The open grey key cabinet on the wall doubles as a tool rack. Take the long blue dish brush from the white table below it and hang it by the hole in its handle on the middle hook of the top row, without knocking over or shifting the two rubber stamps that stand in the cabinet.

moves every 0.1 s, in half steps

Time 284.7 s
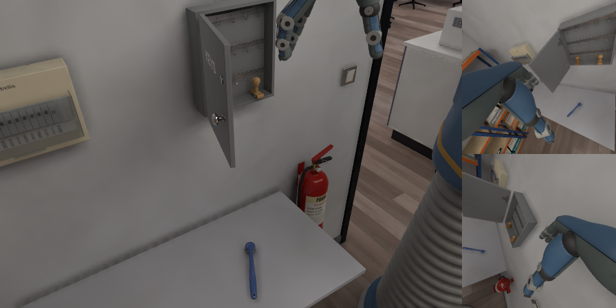C535 R588545574500600500403500526154t526483696i537667699m507668700r478668694e697503642 L547565437500600500597500474154t526517696i537333699m507332700r478331694e640530342

R506498502 L506496502t500499500i500501500m500501500r500501500
L506506502t500491502i500509501m500509500r500509500
L504520501t500488501i500513501m500512500r500512500
L504546501t500485501i500513500m500512500r500512500
L503568500500498500500t500488500i500512500m500512500r500512500
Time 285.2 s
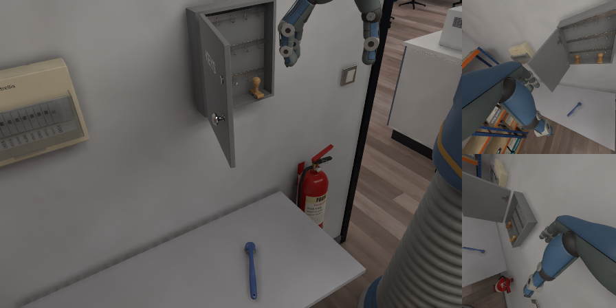C535 R589545574500600500403500526154t526483696i537667699m507668700r478668694e697503642 L547570437500600500597500474128t527501698i537349700m507346699r478346694e640531341

L503594500t500488500i500512500m500512500r500512500
L501616498500496500500t500488500i500513500m500512500r500512500
L500632500500496500500t500488500i500512500m500512500r500512500
L499640502500496500500t500489500i500512500m500512500r500512500
L498642503500496500500t500490500i500512500m500512500r500512500
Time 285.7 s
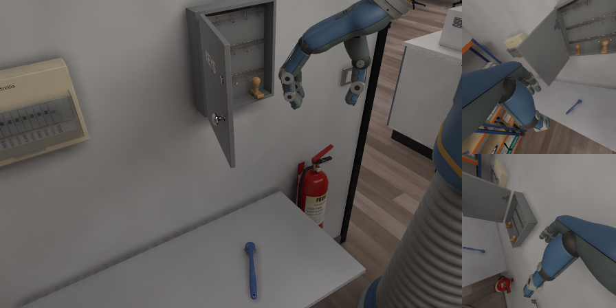C535 R588545574500600500403500526154t526483696i537667699m507668700r478668694e697503642 L546595436500600499597500477089t527483698i537370700m507367700r478366694e639540337

L496642505502494501500t500491500i500512500m500512500r500512500
L495642506502494501500t500491500i500512500m500512500r500512500
L492642507502494501500t500491500i500512500m500512500r500512500
L489640507502494501500t500491500i500510500m500512500r500512500e467534510
L488642509502494501500t500491500i500505500m500505500r500505500e461532515
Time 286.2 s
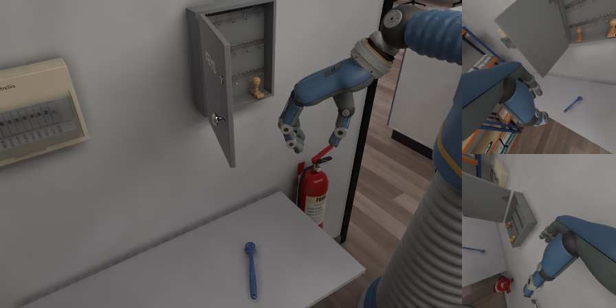C535 R588545574500600500403500526154t526483696i537667699m507668700r478668694e697503642 L544625437500600500598500481056t527469698i537388700m507386700r478386694e636548337

L485642509502494501500t500490500i500503500m500505500r500505500e454528523
L483640512502494501500t500498500i500503500m500502500e449522529
L480640512502494501500t501488497i500509498m500507498e443518537
L479638514500492503500t500497500i500502500m500501500e437522542
L476638514500492503500t500488498i500505499m500503499e432528546
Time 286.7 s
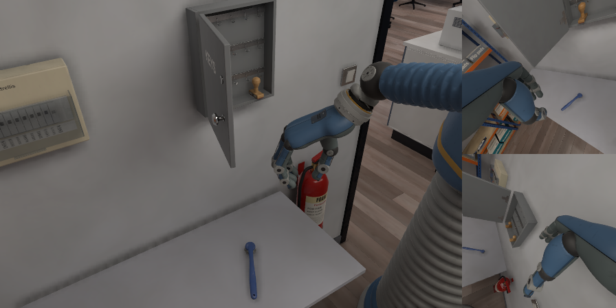C535 R588545574500600500403500526154t526483696i537667699m507668700r478668694e697503642 L539655439501600499599499486039t527457697i537395699m507391699r478389694e626553342

L474638518500492503500t499504501i500496501m500498501
L472638519500494503500t499504501i500495501m500499501
R503498502 L471638521502494504500i500495501
L468636521502494504500e426554566
L467634523502492504500e427564568
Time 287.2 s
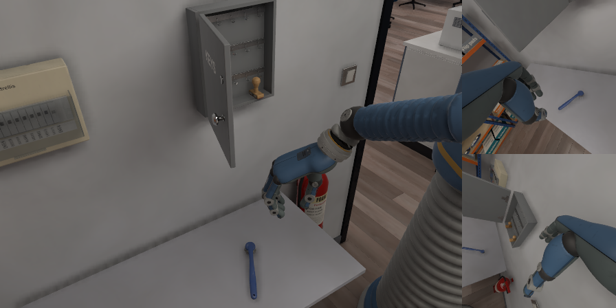C535 R588545574500600500403500526154t526483696i537667699m507668700r478668694e697503642 L533684443501600499600499491044t526460698i537391700m507390700r478389694e612560353

L463634525502492504500e428572573
L462634526502492504500e431578576
L459634529502494504500e433582582
Re488502496 L458632528502494504500e439586585
Re488502496 L455630531501494506500e445592587
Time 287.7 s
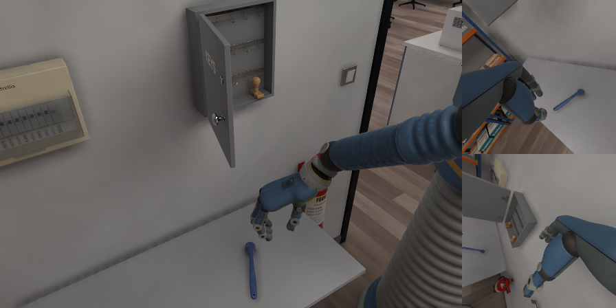C535 R588545574500600500403500526154t526483696i537667699m507668700r478668694e697503642 L525713448502600500600498495044t526460698i537391700m507390700r478389694e599574367

L454630530501494506500e450598590
L455630531501494506500e457602591
L453628532501494506500e464606591
L453628534e472610595
L450628535501496506500e479614598
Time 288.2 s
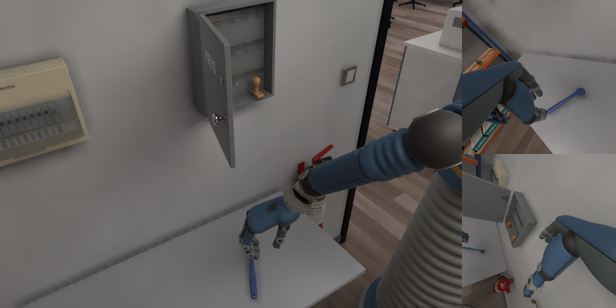C535 R588545574500600500403500526154t526483696i537667699m507668700r478668694e697503642 L515741454503600500600497499044t526460698i537391700m507390700r478389694e590592385

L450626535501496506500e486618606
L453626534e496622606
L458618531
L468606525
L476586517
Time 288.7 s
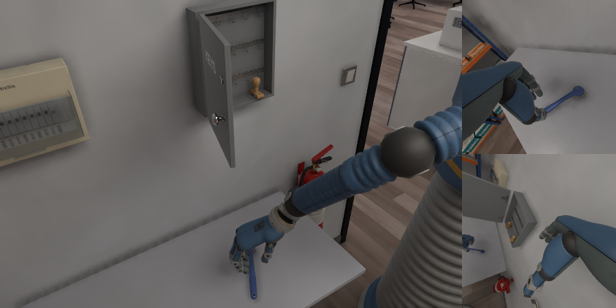C535 R588545574500600500403500526154t526483696i537667699m507668700r478668694e697503642 L506766460503600500600497500044t526460698i537391700m507390700r478389694e589613405

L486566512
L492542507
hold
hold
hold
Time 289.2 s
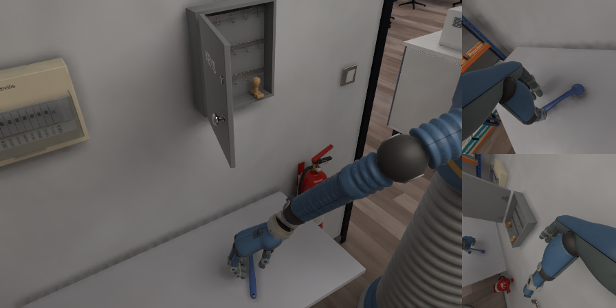C535 R588545574500600500403500526154t526483696i537667699m507668700r478668694e697503642 L504774461501600500600499500044t526460698i537391700m507390700r478389694e591622411

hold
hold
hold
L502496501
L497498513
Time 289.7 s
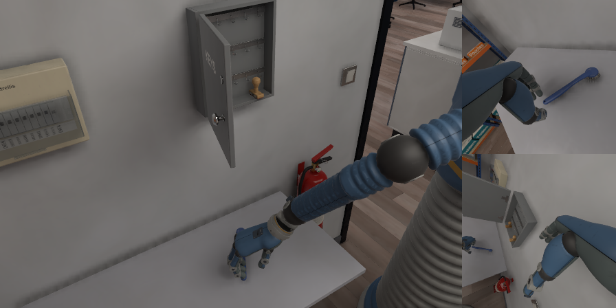C535 R588545574500600500403500526154t526483696i537667699m507668700r478668694e697503642 L504774461500600500600500500044t526460698i537391700m507390700r478389694e591623411

L492506527
L489530537499498502500
L489554534
L493566525
L497562513
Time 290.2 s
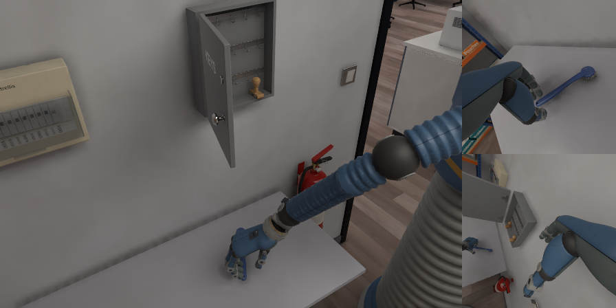C535 R588545574500600500403500526154t526483696i537667699m507668700r478668694e697503642 L501783467502600500600498501044t526460698i537391700m507390700r478389694e594631424

R506496499 L502550504
L503538500
L504526498
L511524499
Li500498501
